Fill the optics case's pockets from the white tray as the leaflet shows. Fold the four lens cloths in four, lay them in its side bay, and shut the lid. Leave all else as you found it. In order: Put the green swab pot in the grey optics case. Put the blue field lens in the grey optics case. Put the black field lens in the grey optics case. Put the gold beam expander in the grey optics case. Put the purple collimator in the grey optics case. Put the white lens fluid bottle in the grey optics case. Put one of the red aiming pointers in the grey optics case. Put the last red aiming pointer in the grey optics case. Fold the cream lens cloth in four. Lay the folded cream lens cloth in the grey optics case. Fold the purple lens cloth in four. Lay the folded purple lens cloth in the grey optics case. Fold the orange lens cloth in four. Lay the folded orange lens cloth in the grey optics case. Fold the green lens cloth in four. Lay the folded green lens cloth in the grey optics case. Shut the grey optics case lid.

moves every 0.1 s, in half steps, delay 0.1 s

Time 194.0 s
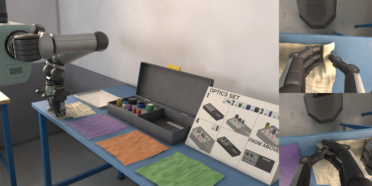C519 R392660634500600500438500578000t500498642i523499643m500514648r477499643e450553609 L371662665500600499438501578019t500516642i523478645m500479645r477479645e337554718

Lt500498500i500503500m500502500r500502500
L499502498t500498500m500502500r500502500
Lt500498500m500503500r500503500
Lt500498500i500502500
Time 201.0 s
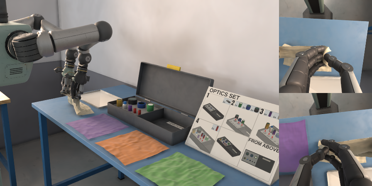C519 R412639650479597484437499578000t500500642i523498643m500516650r477498643e455539600 L387639681480597484438501578000t500504643i523489647m500487647r477493645e338538716

R509508508495500504500r500499500 L510506510498502504500m500508498
R512510516494500505500t500508495 L517508515496502505500e529500485
R513512517493502508500 L519512515493500508500
R515516516495506514500m500481493 L518514517489502509500
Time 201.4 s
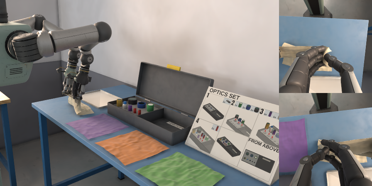C519 R414640653476595481438499578000t500500642i523498643m500516649r477497643e453541603 L390640683477595480438501578000t500505643i523491646m500488647r477494645e343539714

R515518513493508518500 L518518517486502511500
R517518512495508519500 L517518515484502512500
R515520513495508519500 L514520515483502511500e551512468
R515520513495508519500 L513520517483502511500e556508462
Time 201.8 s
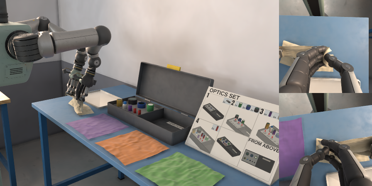C519 R417644657462590479443495582000t500500642i523498643m500515649r477497643e453548604 L394644687469590470438505579000t500505643i523492646m500488647r477494645e352543709

R511520511495508516500 L515518516486502508500e553520464
R510522510497506510500 L513520513489502506500
R509522508499502506500 L509522511
R508524507 L506524508498500501500
